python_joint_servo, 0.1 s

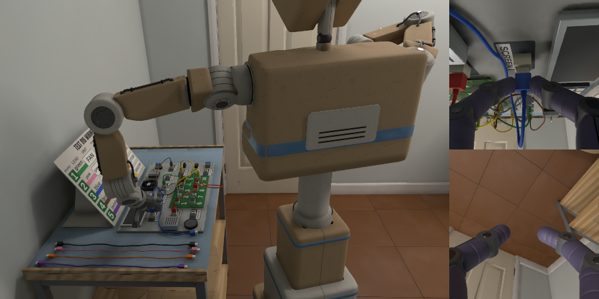R joints 111 43 -113 135 -71 -5 76, 321 -253 231, 17 4 -98, -26 97 0, 26, tips 0 -21 146, 0 21 147. L joints 41 88 -136 97 44 4 -17, 200 517 47, 62 -20 -76, 28 96 -2, 9, tips 0 12 145, 0 -13 146. Torso joints 661. Base. Camera -842 430 772, 88 -16 -45, -20 -98 -5
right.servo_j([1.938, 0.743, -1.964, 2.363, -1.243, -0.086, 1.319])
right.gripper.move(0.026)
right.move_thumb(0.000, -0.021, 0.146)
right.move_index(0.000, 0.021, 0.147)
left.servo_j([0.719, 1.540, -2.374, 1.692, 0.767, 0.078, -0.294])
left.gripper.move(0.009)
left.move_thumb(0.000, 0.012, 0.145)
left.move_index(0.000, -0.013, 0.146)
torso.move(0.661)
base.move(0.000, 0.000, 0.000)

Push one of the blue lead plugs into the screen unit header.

right.servo_j([1.938, 0.740, -1.963, 2.362, -1.244, -0.084, 1.319])
right.move_thumb(0.000, -0.022, 0.146)
right.move_index(0.000, 0.022, 0.147)
left.servo_j([0.598, 1.517, -2.261, 1.667, 0.776, 0.074, -0.282])
left.gripper.move(0.000)
left.move_thumb(0.000, -0.016, 0.129)
left.move_index(0.000, 0.030, 0.115)
